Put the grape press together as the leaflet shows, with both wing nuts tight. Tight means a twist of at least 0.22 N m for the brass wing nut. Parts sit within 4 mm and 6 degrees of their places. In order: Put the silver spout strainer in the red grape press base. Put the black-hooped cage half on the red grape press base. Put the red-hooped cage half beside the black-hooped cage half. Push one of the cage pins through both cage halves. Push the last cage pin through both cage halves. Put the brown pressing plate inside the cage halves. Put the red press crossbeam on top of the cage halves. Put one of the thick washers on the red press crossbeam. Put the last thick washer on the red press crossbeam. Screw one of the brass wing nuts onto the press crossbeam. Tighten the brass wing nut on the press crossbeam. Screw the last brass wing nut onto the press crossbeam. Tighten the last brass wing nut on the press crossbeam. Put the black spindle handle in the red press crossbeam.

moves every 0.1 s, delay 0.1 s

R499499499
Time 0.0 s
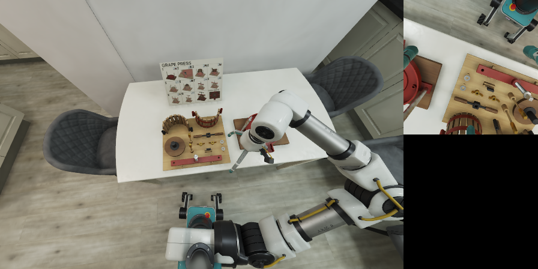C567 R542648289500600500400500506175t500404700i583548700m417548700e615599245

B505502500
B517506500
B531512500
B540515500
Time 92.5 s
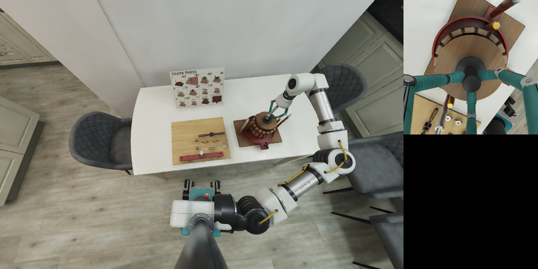C567 R609690360500600499508499400021t500484698i516509699m486509698e626634274

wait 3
R498496498
hold
hold
R498500499
R498504499
R498508499
R499509498i459478478m538480479
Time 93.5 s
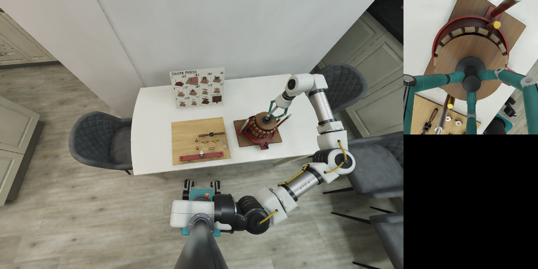C567 R609692360500600499508499400021t500484698i516509699m486509698e626634274

R499511498
R499515498
R498522499
R498528499
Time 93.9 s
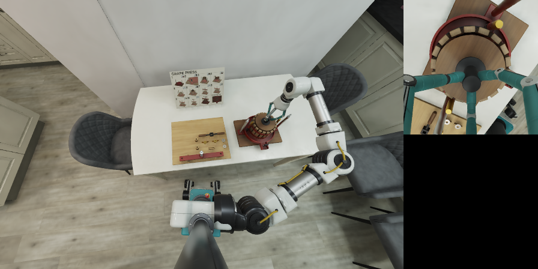C567 R609696360500600499508499400021t500484698i515509699m486509698e627636274

R499533499e502510500
R499535498
R499536498
R498534498
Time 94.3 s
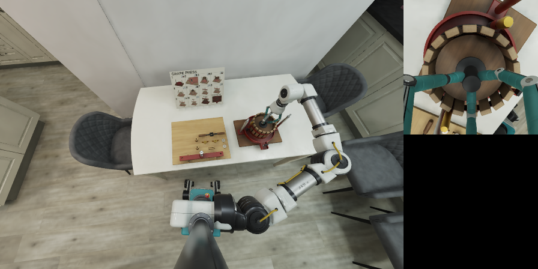C567 R609707360500600499508499400021t500484698i515509699m486509698e628639273

R499531498
R499526499
R499520499t501526490m539480479
R499514499
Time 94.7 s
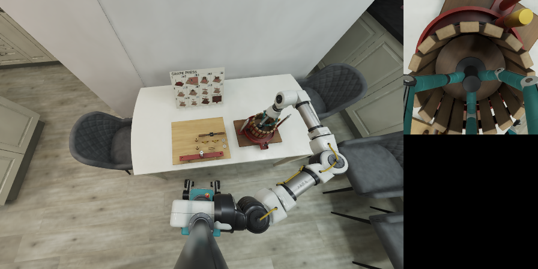C567 R609719360500600499508499400021t500484698i515509699m486509698e628643273

R498507499
hold
R498499498
hold
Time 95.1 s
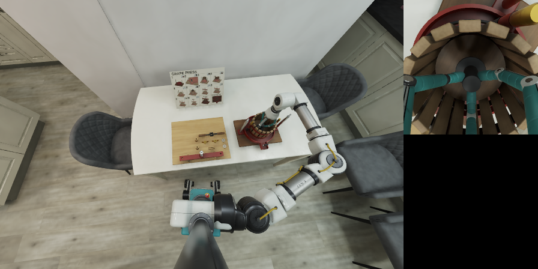C567 R609722360500600499508499400021t500484698i515509699m486509698e629645273

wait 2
R499498499t501520494i468483485m530485486
Rt500507498i489494496m511495496
Rt500499500i501500500m499500500
Rt500499500i501501500m499501500
Rt500498500i501501500m499501500
Rt500498500i501501500m499501500
hold
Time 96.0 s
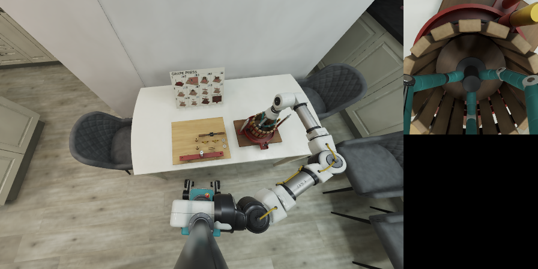C567 R609722360500600499508499400027t500480698i518511699m484511698e629645274

hold
Rt500499500i502501500m498501500
Rt500498501m497501501
Rt500497501i502501500m497501501
Rm497500501
Rm498500500
Rt500499500
hold
R499497499
R499492499
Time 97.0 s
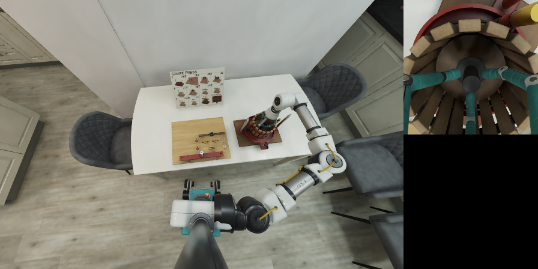C567 R609723360500600499508499400035t500476699i521512699m479512699e629645274

R499483499
R499471499
R499460498
R498452498
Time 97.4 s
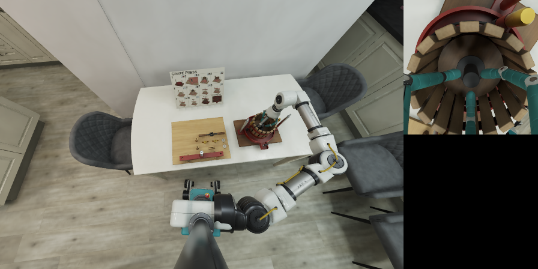C567 R609717360500600499508499400036t500476699i521512699m479512699e629644273

R496447497
R489441495e496479503
R480437490e494476502
R466440484
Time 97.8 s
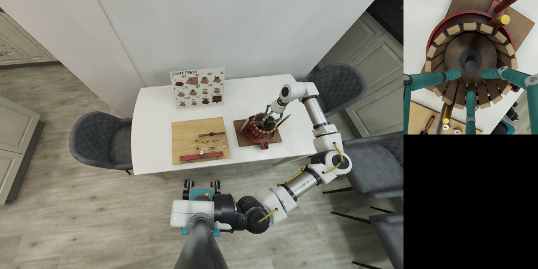C567 R608703360500600499508499400036t500476699i521512699m479512699e628639273

R453449477
R443462472
R436474469
R432486467500499500500
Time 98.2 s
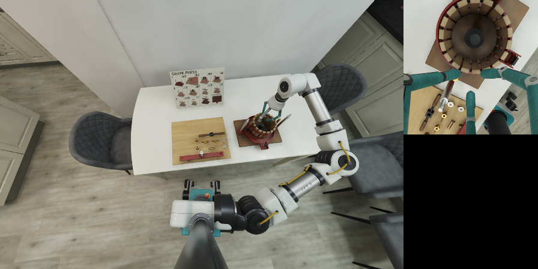C567 R593685353500600500508500400036t500476699i521512699m479512699e627632273

R431494466
R430501466e493493508
R430505466
R430508466
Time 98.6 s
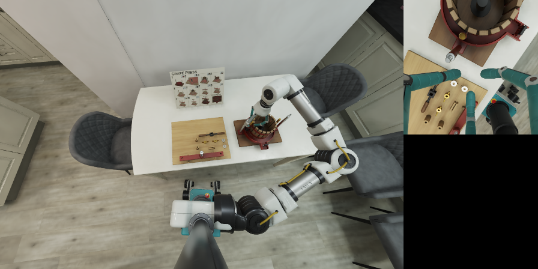C567 R572683343501600500508500400036t500476699i521512699m479512699e625630275

R430510466
R431512466
R431514466500499501500
R431515466e477493526
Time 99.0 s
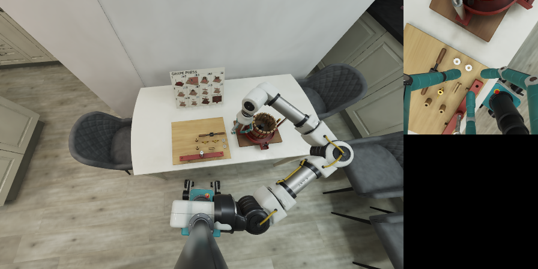C567 R553686334501600500508500400036t500476699i521512699m479512699e621627281

R431516466
R431516466
R431518466
R432518467
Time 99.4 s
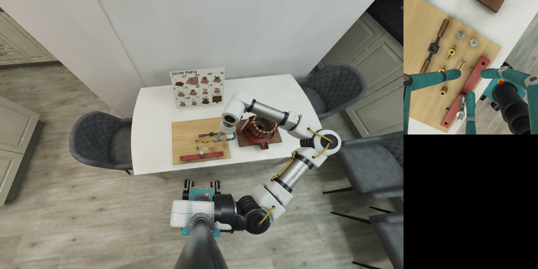C567 R528692324501600500509500400036t500476699i521512699m479512699e612624291

R433520467e452493534
R436520469
R441521471
R455519477500499501500
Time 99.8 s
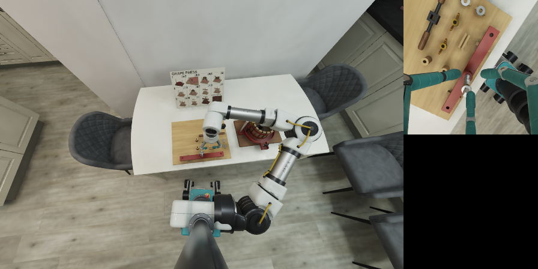C567 R507699314501600500509500400036t500476699i521512699m479512699e597621303

R469516484
R484510491
R492505495
hold
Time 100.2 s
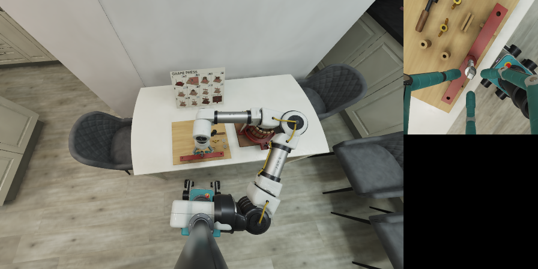C567 R498704309500600500510500401036t500476699i521512699m479512699e586621309

hold
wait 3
R500500500
hold
hold
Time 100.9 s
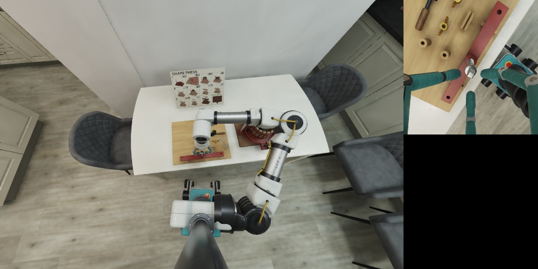C567 R498704309500600500510500401036t500476699i521512699m479512699e586622310

hold
hold
R499506499t500494500i506503500m495503500
R499515499t500493500m494504500
R499530499i505503500
